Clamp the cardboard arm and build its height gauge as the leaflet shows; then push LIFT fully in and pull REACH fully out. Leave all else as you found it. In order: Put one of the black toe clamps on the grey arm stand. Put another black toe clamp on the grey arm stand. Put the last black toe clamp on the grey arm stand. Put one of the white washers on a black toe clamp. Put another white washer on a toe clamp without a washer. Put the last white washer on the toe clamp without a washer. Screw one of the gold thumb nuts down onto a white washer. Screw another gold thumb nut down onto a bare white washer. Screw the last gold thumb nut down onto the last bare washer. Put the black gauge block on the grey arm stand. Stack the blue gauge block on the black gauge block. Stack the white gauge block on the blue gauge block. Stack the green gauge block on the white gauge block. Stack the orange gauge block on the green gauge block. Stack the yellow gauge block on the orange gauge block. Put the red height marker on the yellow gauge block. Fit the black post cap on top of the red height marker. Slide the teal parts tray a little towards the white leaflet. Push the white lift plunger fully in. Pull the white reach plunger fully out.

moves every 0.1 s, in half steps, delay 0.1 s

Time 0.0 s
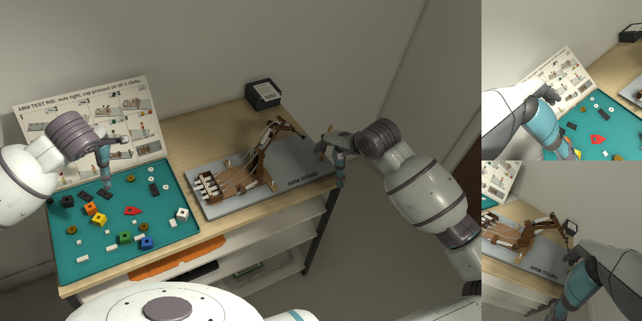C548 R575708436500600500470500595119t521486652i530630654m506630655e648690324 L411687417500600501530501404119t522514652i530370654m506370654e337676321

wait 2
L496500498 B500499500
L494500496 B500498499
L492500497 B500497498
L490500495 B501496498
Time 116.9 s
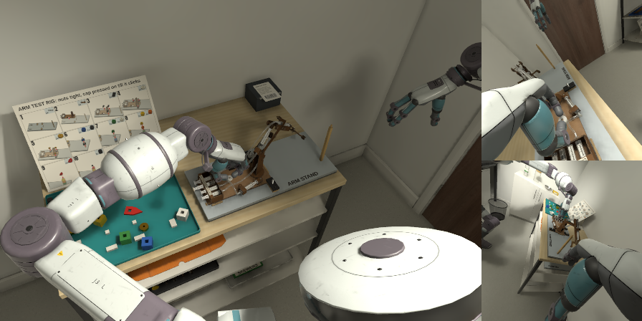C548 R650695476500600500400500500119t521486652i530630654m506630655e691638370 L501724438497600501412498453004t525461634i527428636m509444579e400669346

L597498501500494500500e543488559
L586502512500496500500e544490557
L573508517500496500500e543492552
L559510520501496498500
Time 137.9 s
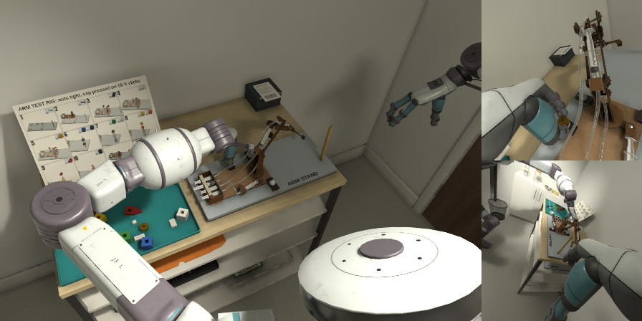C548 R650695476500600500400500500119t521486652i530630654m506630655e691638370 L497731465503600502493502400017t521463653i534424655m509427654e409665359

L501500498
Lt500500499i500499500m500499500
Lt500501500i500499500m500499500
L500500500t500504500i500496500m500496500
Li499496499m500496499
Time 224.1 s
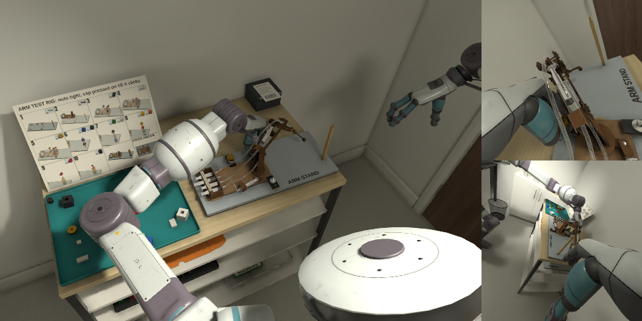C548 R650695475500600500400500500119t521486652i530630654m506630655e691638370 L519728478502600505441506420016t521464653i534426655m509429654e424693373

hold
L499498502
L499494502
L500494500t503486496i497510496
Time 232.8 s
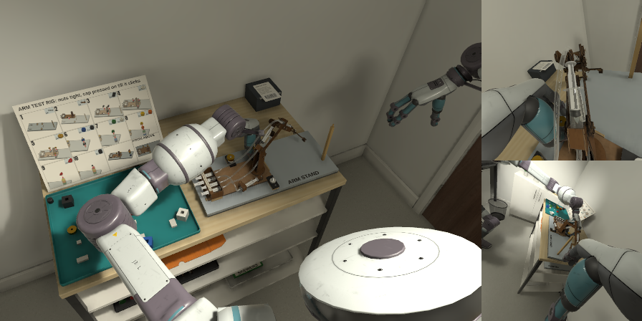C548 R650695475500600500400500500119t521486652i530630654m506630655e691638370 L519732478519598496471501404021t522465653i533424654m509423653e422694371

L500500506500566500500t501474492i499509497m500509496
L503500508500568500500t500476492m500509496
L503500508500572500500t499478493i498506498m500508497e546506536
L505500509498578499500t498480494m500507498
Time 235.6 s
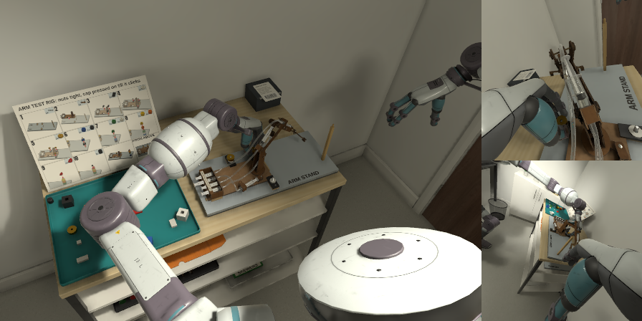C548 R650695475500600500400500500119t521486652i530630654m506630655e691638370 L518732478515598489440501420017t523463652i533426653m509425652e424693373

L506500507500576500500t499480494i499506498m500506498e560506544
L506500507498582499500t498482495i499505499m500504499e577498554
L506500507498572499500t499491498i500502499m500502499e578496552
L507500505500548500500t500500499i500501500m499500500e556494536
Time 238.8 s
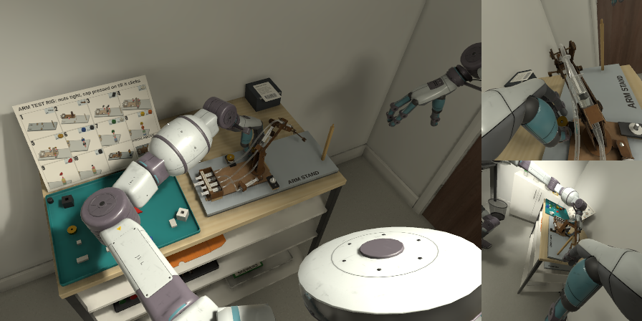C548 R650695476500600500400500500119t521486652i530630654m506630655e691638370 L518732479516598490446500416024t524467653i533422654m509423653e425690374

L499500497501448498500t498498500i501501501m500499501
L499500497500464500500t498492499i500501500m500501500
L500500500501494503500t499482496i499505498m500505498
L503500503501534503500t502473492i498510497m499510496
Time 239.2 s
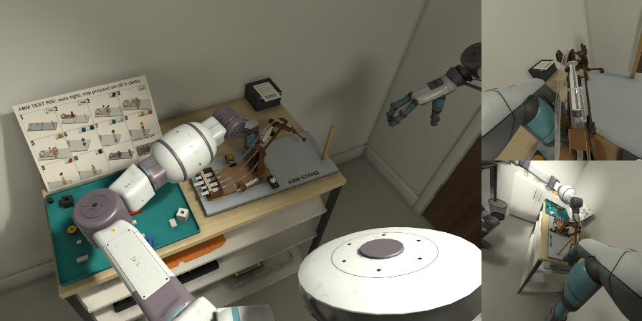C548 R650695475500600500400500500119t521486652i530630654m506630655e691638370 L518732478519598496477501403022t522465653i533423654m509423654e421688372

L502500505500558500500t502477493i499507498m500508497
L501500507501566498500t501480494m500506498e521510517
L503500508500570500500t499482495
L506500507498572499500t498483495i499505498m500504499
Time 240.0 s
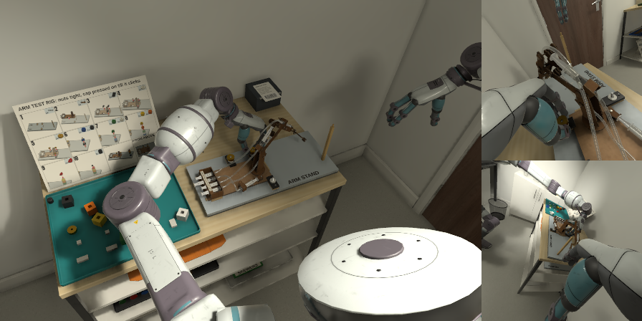C548 R650695475500600500400500500119t521486652i530630654m506630655e691638371 L518732478506598484406501465018t524464653i534425654m509426653e436693382

L505498504498524499500i499500500m500499500
L503498503i499499500
Lt499499500i500499500m500498500
L502500501500502500500t499499499i500498500m500498500
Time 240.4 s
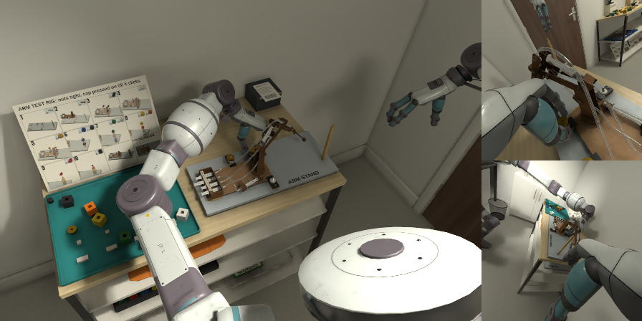C548 R650695476500600500400500500119t521486652i530630654m506630655e691638370 L519732479504598482402500480022t525467654i533424654m509425653e443692387

L502500501
Lt499499499
L500500500500480500500
L498500499500446500500
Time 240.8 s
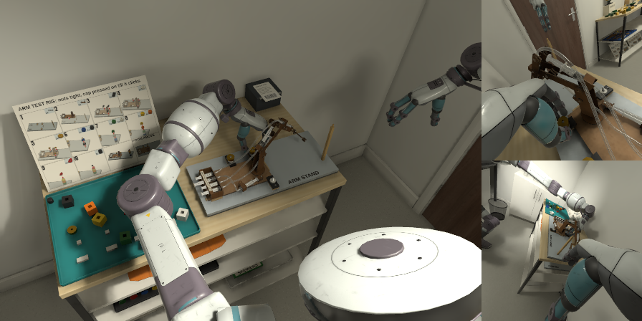C548 R650695476500600500400500500119t521486652i530630654m506630655e691638370 L519732479504598482402500479025t525468653i533422654m509424653e443692387

L494500498500426500500e422496448
L495498496501422498500t500497500
L499498497503426497500
L499500497503432499500t501497500
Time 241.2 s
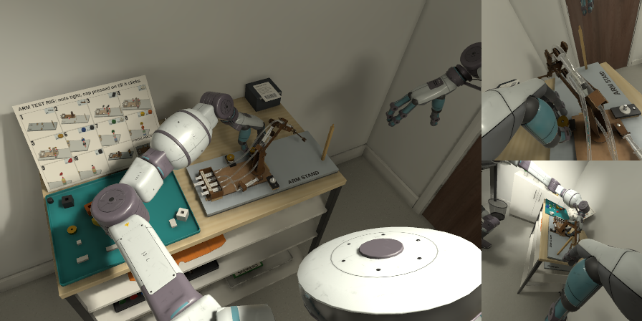C548 R650695475500600500400500500119t521486652i530630654m506630655e691638371 L518732479512598486427500432024t523467653i533422654m509424653e430691378

L499500497501434498500e465476475
L500500496501436498500
L500500496502446501500t498499500i501500501m500499502
L501500498502464501500t498495499i501499500m500498501
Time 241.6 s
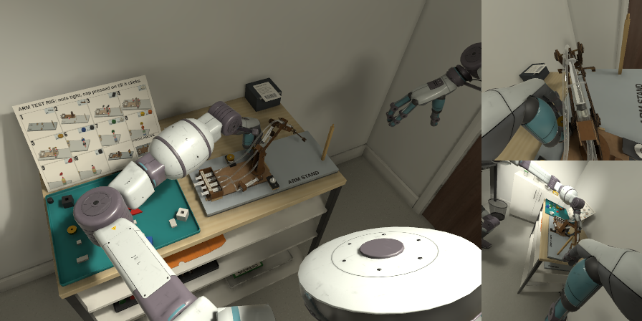C548 R650695476500600500400500500119t521486652i530630654m506630655e691638371 L518732478519598494467500406023t523467653i533422654m509423653e422687372

L502500501502494501500t499486497i500503499m500503499
L501502503502532501500t502477493i499508497m500508496e503498503
L500502504500558500500t502474492i498509497m500509496
L501500509500566500500i499508498m499509497
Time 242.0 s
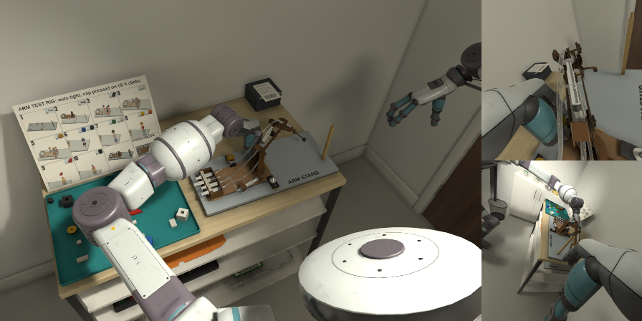C548 R650695475500600500400500500119t521486652i530630654m506630655e691638371 L518732478517598494461501408018t523463653i533425653m509424653e421686372

L503500508500570500500t500477493
L505498509500572500500t499478493i499507498m500507498
L505498509498576499500t498479493i499505498m500505498
L506500507498582499500t496481495i499504499m500504499e579508554
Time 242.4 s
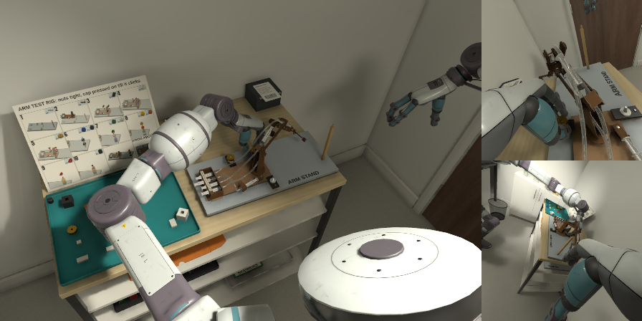C548 R650695475500600500400500500119t521486652i530630654m506630655e691638370 L518732478511598486420500440016t525463653i533426653m508426653e428690377

L506498507499572497500t498491497i500502499m500502499e576498551
L506498507500546500500t500501500i500501500m500501500
L505500504500504500500i500501500m500499500
L501498503500456500500t499500500i500499500
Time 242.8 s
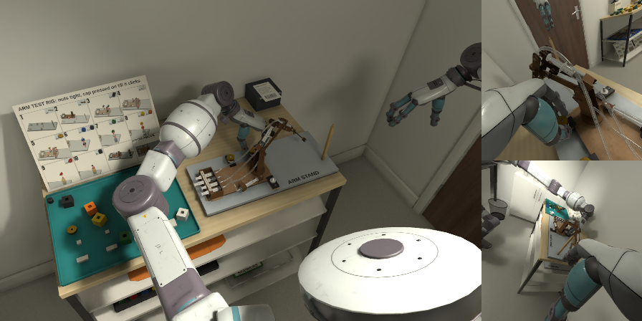C548 R650695476500600500400500500119t521486652i530630654m506630655e691638371 L519732479505598483403501477019t526466653i534425653m508427652e441692386

L496500500500428500500t499498500m500498500e428492453
L497500497500422500500t500498499i500498500m500498500
L500500496501426498500
L502500496503432499500t501498499
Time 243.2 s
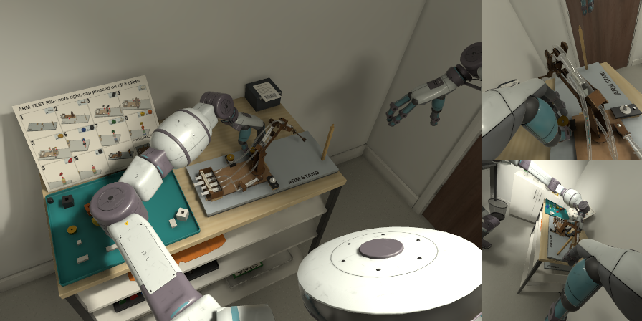C548 R650695475500600500400500500119t521486652i530630654m506630655e691638371 L518732479512598486427500432023t525467653i534423653m508424653e430690378

L499500497503434499500e463472474
L499500497503436499500t500498500
L499500497501446498500t497499500i500500501m501499502
L499500497500464500500t497493499m501499501
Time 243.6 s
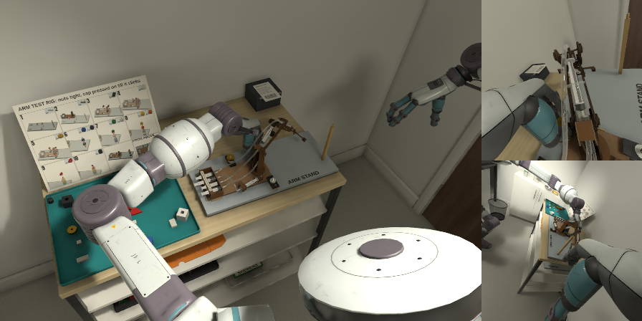C548 R650695475500600500400500500119t521486652i530630654m506630655e691639371 L519732478518598495467501406023t524467653i534423653m508424653e422685372

L500500500501496503500t499483496i499505499m500504499
L503500503501534503500t501473492i498510496m499510495
L502500505500558500500t502477493i499508497m499508496e511506509
L501500507501566498500t501480494i499506498m500507497
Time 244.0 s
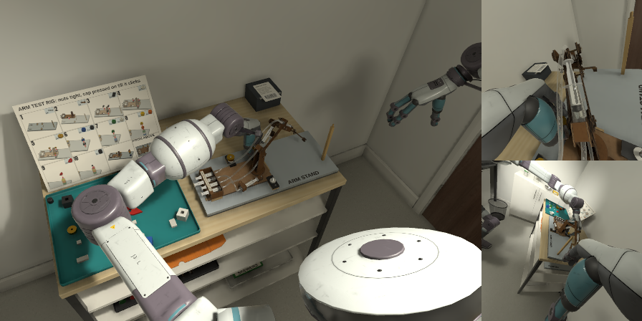C548 R650695475500600500400500500119t521486652i530630654m506630655e691638370 L519732478517598494461501408017t523463653i533426653m508425653e421685372

L503500508500568500500
L503498508498572499500t498481495i499505499m500505499
L505498509498576499500
L506500507500582500500t497482495i499505499e577510554
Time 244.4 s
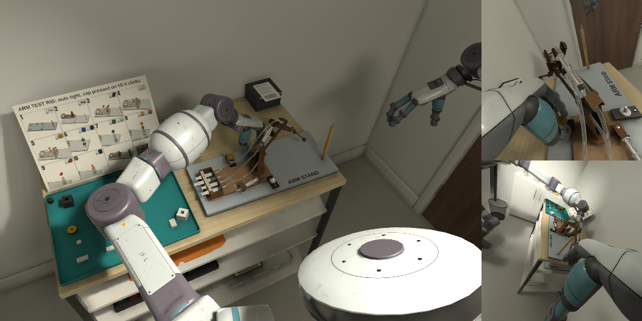C548 R650695475500600500400500500119t521486652i530630654m506630655e691638370 L518732478511598486420500440017t525463653i533425653m508426653e428689377

L506500507501572498500t498491497i500502499m500502499e576500551
L506500507498546499500t500500499i500500499m500500499
L505500504498504499500t500501500m500499500
L501498503500456500500i500499500m500498500
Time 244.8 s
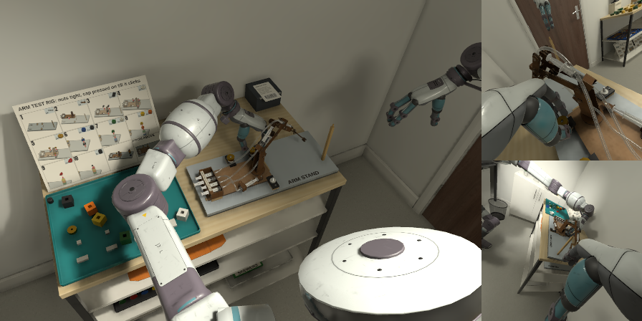C548 R650695476500600500400500500119t521486652i530630654m506630655e691638370 L519732479505598483403501477019t526466653i533425653m508427652e441690386

L496498500500428500500t499499499i500498500m500498500e425488452
L495500496500422500500t499498499m500498500
L500500496501426498500t500498499i500499500
L501500498503432499500
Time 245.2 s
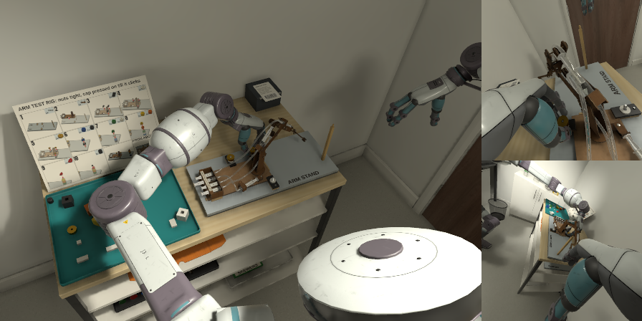C548 R650695475500600500400500500119t521486652i530630654m506630655e691638371 L518732479512598486427499432023t525467653i533423653m508424653e429688378

L499500497503436499500t500498500
L499500497503436499500e475472481
L499500497503446499500t497500501i500499502m501499502
L501498498502464501500t498497499i500497501m501498501
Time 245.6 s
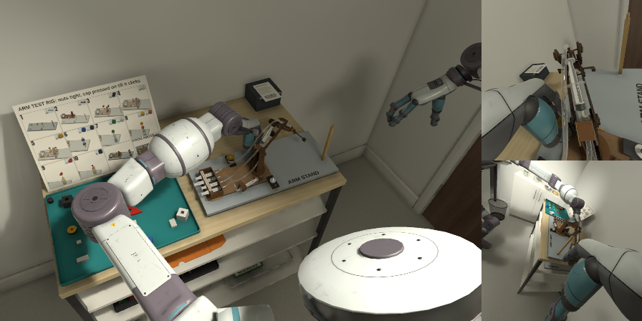C548 R650695476500600500400500500119t521486652i530630654m506630655e691638371 L518732478518598495467501406024t524468653i533423653m508424653e422683372

L502500501500494500500t499487497i499501499m500502499
L501502503499534502500t501477494i499507497m499507497
L500502504499558502500t502473492i499510497m499510496
L501500507500566500500t502472491i499509498m500510496
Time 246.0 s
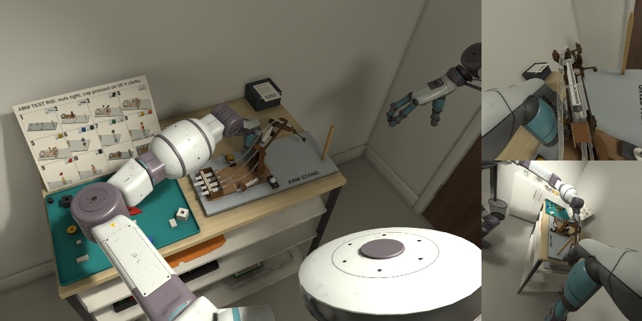C548 R650695475500600500400500500119t521486652i530630654m506630655e691638370 L519732478517598493461501408018t523464653i533425653m508425653e421683372

L503500508499568497500t501474491i499507498e532520526
L503500508499572497500t499475492i499508498m500509497
L505500509500576500500t498477492i499506498m500508497
L506500507500582500500t497480494m500506498
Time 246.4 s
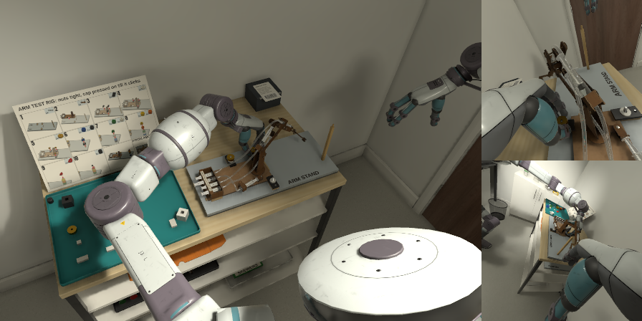C548 R650695475500600500400500500119t521486652i530630654m506630655e691638371 L518732478511598486420501440016t525463653i533426653m509426652e427687377

L506500507498572499500t498489497i499503499m500503499e579506550
L506500507498546499500t500499500i500501500m500500499e558494537
L507500505500524500500t499500500i500499500m500499500
Lt498500499m500498500
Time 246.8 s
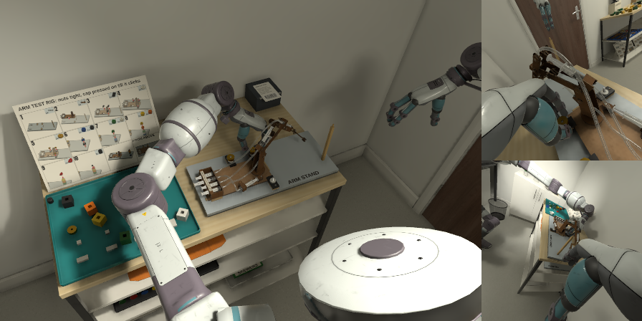C548 R650695476500600500400500500119t521486652i530630654m506630655e691638370 L519732479505598483402501478019t527465653i533425653m509427652e441689386

L501500503t498499499i500498500m500498500
Lm500498500
hold
L502498501500482500500
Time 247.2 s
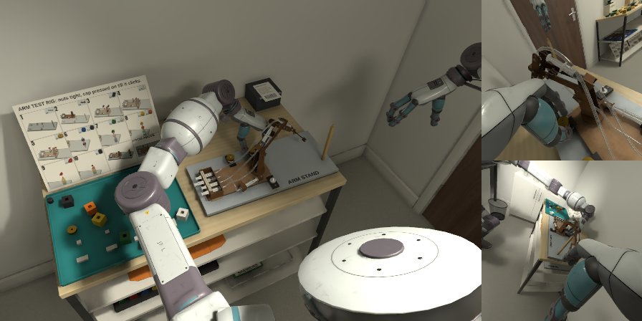C548 R650695476500600500400500500119t521486652i530630654m506630655e691638370 L519732479504598483402501481023t526467653i533424653m509424652e443689387

L500500500500446500500
L496500498500424500500t499496499e421490450
L495498496501422498500t500495499
L497498497501428498500t501495499
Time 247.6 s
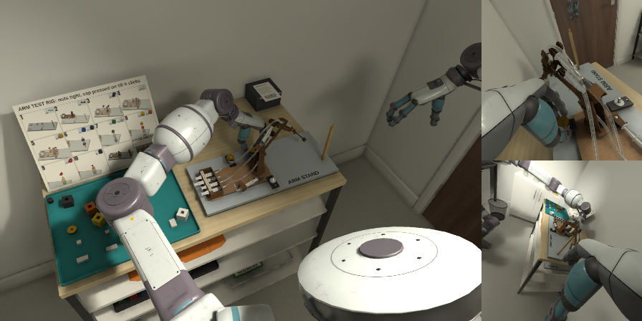C548 R650695476500600500400500500119t521486652i530630654m506630655e691638371 L518732479510598485418499443023t523468653i533423653m509424652e433688381

L499500497503432499500e454470466
L501500498503434499500t502495499
L502500496503436499500
L501500498503446499500t498500500i500499501m500499502
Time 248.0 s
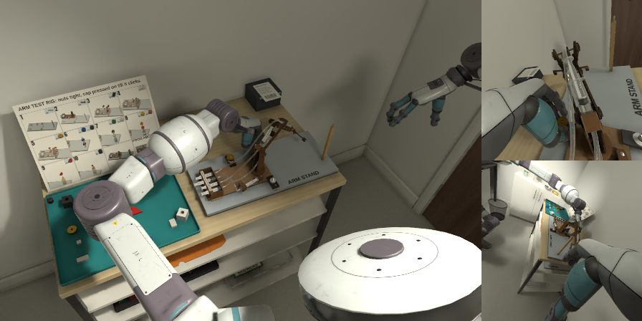C548 R650695475500600500400500500119t521486652i530630654m506630655e691638370 L518732479517598492456500410023t523467653i533423653m509424652e423682373

L500500500502462501500t498497500i500497501m500498502
L502500501500494500500t499487498i499502500m500502500e500490500
L501500503499534502500t502476493i499509497m499508496
L500500504499558502500t503471491i499512496m499511495
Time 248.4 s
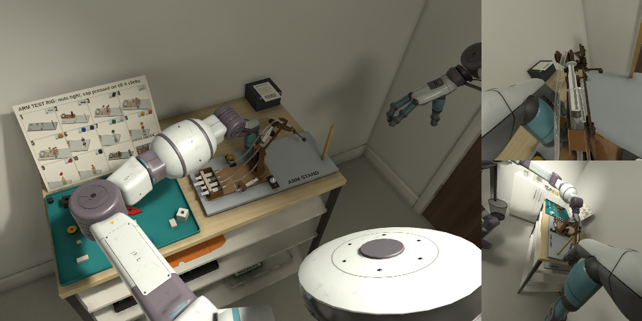C548 R650695475500600500400500500119t521486652i530630654m506630655e691638370 L519732478519598495471501404021t521465653i533423654m509423654e421680372

L501502507500566500500t502475492i499507497m499509496
L503500508501568498500i499507498m500509497
L503500508501572498500t499478493i499506499
L505500509500576500500t498479494i499505499m500507498e562522545
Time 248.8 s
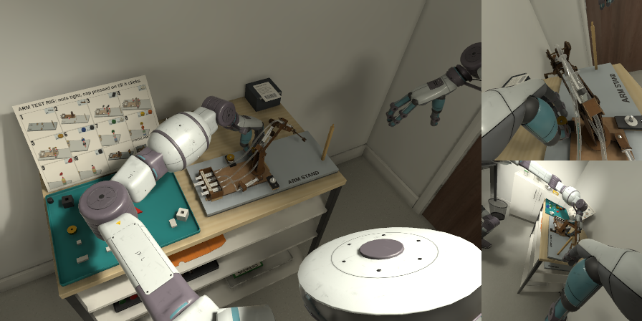C548 R650695475500600500400500500119t521486652i530630654m506630655e691638370 L518732478513598488429501429016t524463653i533426653m508425653e425684375

L505500509500582500500t497481494m500506498e578512556
L506500507498570499500t499490497i500502499m500503499e578506552
L506500507498546499500t500499500i500500499m500500499
L504500506500504500500t500500499i500499500m500499500
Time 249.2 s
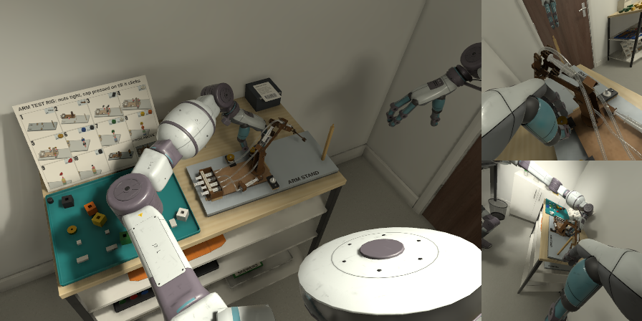C548 R650695475500600500400500500119t521486652i530630654m506630655e691638370 L519732478505598483403501474018t525464653i533426653m508426653e438688384

L498500504499456502500t499500500
L496500500500428500500i500499500m500498500e428486455
L496500498501422498500t498498500i500499500m500498500
L498500495501426498500t499498499i500499500
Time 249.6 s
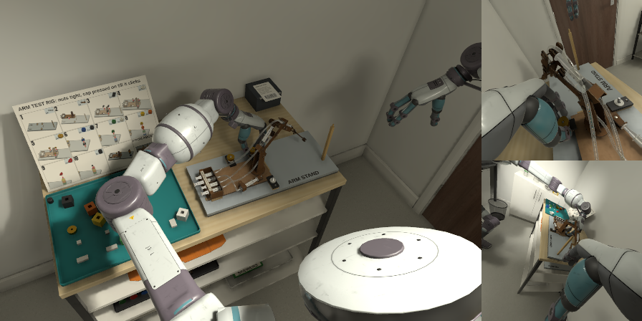C548 R650695476500600500400500500119t521486652i530630654m506630655e691638371 L519732479510598485418500443023t524468653i533425653m508424653e433687381

L500500496503432499500t501497499e454468466
L499500497503434499500
L499498497503436499500
L499500497502446501500t498499500i500499501m501500501
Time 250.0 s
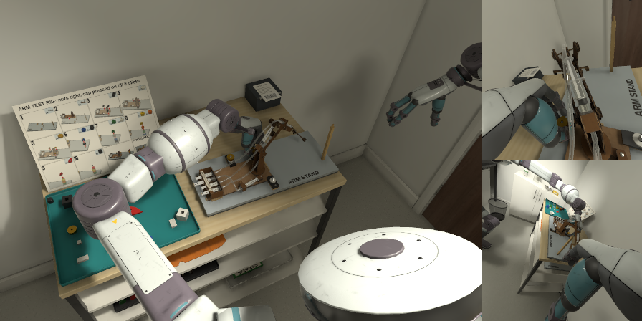C548 R650695475500600500400500500119t521486652i530630654m506630655e691638371 L519732479517598492457500410023t524467653i533424653m508423653e422680373

L499500497500464500500t498493499m500500501
L502500501500494500500t500483496i499504499m500504499e500492500
L501502503499532502500t502474492i499510497m499509496e505500504
L502500505500556500500i499508497
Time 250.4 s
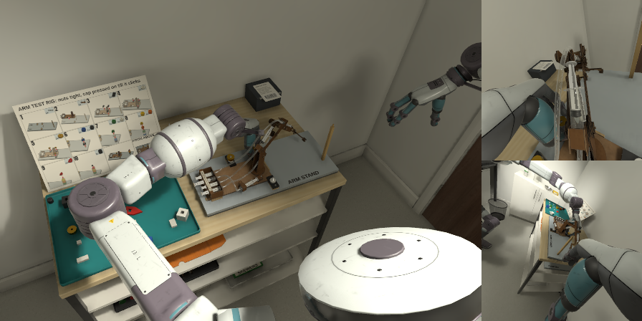C548 R650695475500600500400500500119t521486652i530630654m506630655e691638370 L519732478518598495472501404019t522464653i533425653m509424653e421678372

L501500507500564500500t501477493i499508498m500509497
L503500508500568500500t500479493i499506498
L505500509501570498500t499480494m500507498
L505500509501572498500t499483495i499504499m500505498e556524543
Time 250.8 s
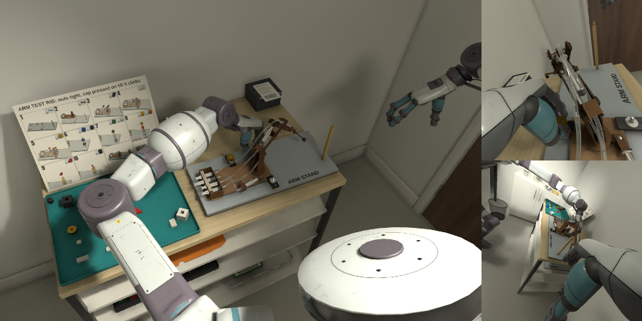C548 R650695475500600500400500500119t521486652i530630654m506630655e691638370 L518732478513598488431500428016t524463653i533426653m509426653e425683375

L506500507500580500500t498484496i499503500m500503499e574514552
L506500507500576500500t498490497i500502499m500502499e581510555
L506500507498552499500t499498500i500501500m500501500
L504500506498514499500t499500500i500500499m500499500
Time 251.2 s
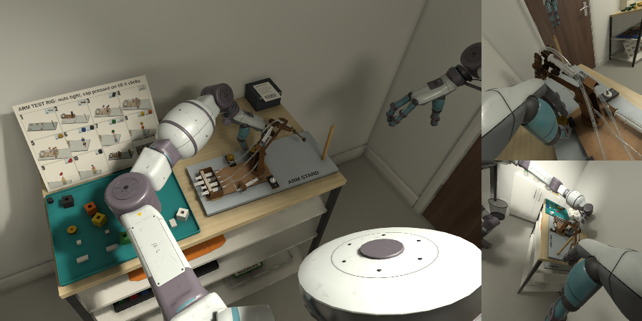C548 R650695475500600500400500500119t521486652i530630654m506630655e691638370 L519732478505598483404501473018t525464653i533426653m509426653e437687384

L500500504500464500500t499500500i500499500
L497500501500430500500t498499499m500498500e430486456
L497500497500422500500t499498499i500499500m500498500
L498500495501426498500i500499500
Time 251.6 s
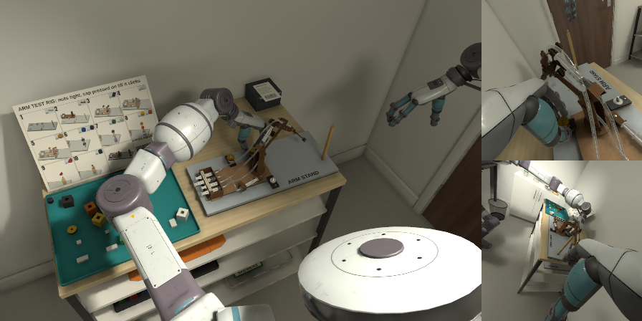C548 R650695476500600500400500500119t521486652i530630654m506630655e691638371 L519732479510598485416500445023t523468653i534425653m509424653e433686381

L500500496503432499500e451468462
L499498497503434499500t501498499
L499498497501436498500
L499500497501444498500t498499500i500499501m500500501
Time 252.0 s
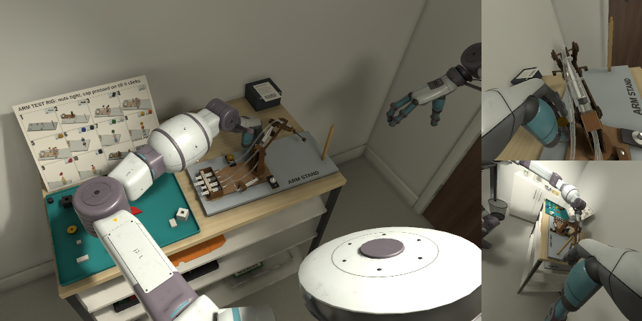C548 R650695476500600500400500500119t521486652i530630654m506630655e691638370 L519732479517598492455500411023t524467653i534424653m509423653e423679374

L500500500502460501500t498494500e495480496
L500500500501486503500t500484497i499504499m500504499
L502502501499524502500t502474493i498510497m500509496
L502502505500552500500t502475492
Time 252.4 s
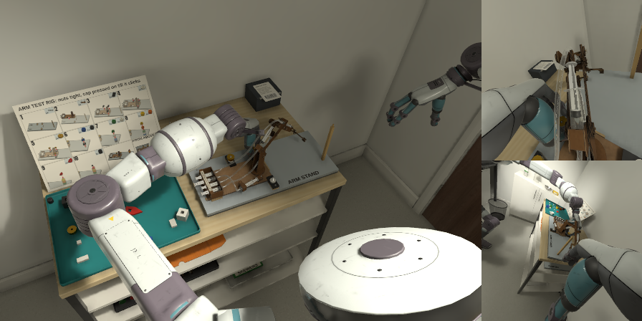C548 R650695475500600500400500500119t521486652i530630654m506630655e691638371 L518732478518598496473501404019t522464653i533424654m509424654e421675372

L501502507500562500500t501482495i499507498m500507497
L503500508500564500500t500485496i500505499m500505499
L506500507500568500500t499485496e539530531
L506500507498572499500t498486496i499504499m500503499e551526538
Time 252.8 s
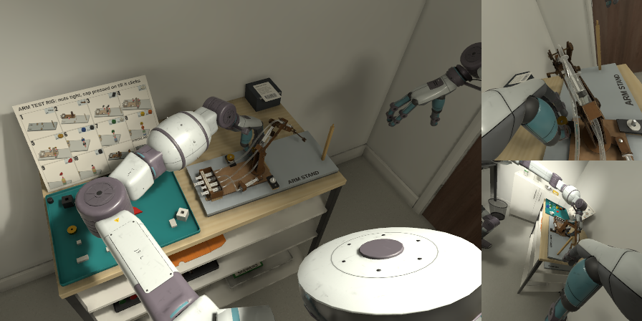C548 R650695475500600500400500500119t521486652i530630654m506630655e691638370 L518732478514598489434501425017t524464653i533426654m509426653e424680375

L506502507498578499500t498487497i499503499m500502499e569528548
L506502507499578497500t498491498i500502499m500501499e581520555
L507500505499560497500t499497499i500501500m500501500
L507500505500534500500t499500500i501500500m500499500
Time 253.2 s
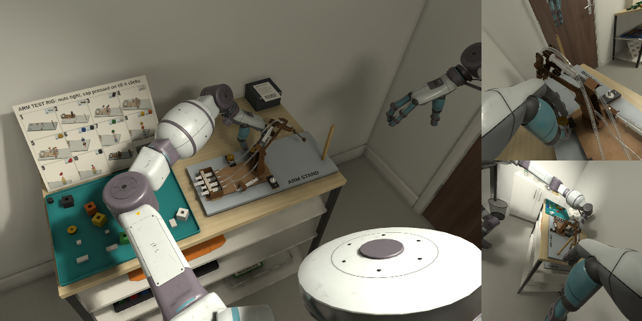C548 R650695475500600500400500500119t521486652i530630654m506630655e691638370 L519732479506598483404501471018t524465653i534425654m509426653e436686384

L505500504500516500500i500499500
Lt499499500
Lt499499499i500498500m500498500
Lt499500499i500497500m500497500
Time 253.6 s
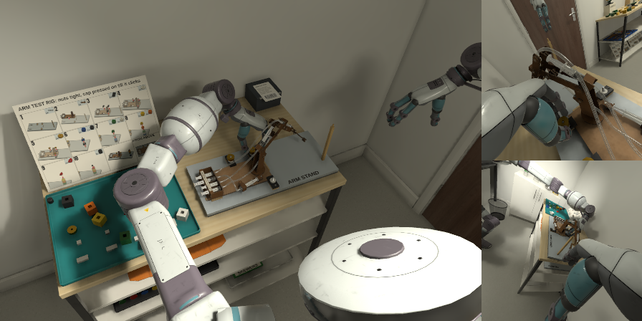C548 R650695475500600500400500500119t521486652i530630654m506630655e691638370 L519732479504598483402501481022t524467654i534424654m509425653e442686387

L502500501500496500500i500498500
L498500499500464500500
L496500498500432500500e426488454
L493500495500422500500
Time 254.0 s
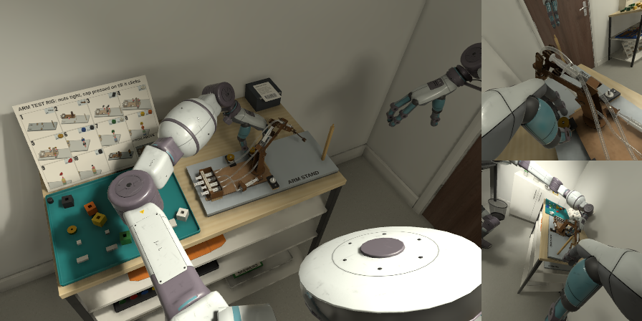C548 R651695476500600500400500500119t521486652i530630654m506630655e691638370 L519733479507598483407500463026t523469653i534422654m509422653e439686385

L496498494501424498500
L499498497503428499500e447464461
L499500497503432499500t501499500
L499500497503436499500
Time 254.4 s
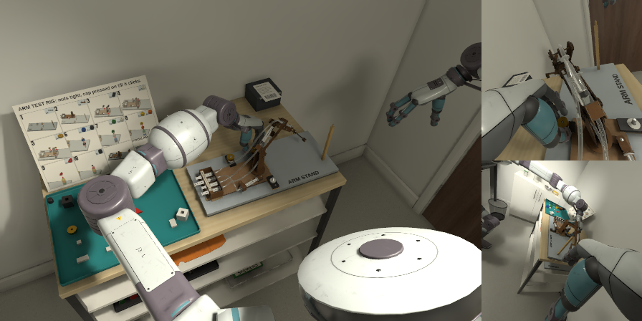C548 R650695475500600500400500500119t521486652i530630654m506630655e691638370 L519732479515598489441500419025t523468653i534422654m509422653e425680376

L497500497503440499500t499500500m500499501e483466484
L499498497501454498500t499497500i500499500
L500498500500476500500t499488497i499504499m500503499
L499502502501512503500t501477494i498509498m499509497
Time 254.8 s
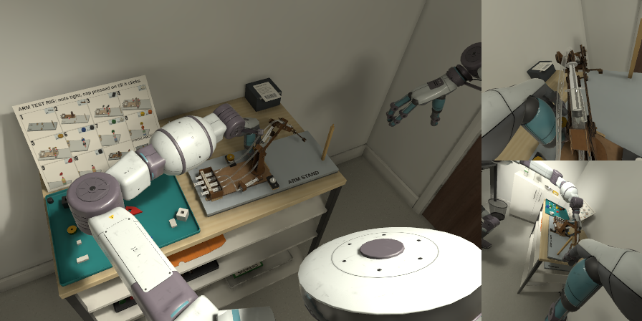C548 R650695475500600500400500500119t521486652i530630654m506630655e691638371 L519732478519598496476501403025t522467653i534422654m509421654e421673372

L501502503502546501500t502471490i498512496m499512495
L500500506500560500500t502474492i499509497m499509496
L501500507500564500500i499509497
L503500508500568500500t500476493i499508498e536550528
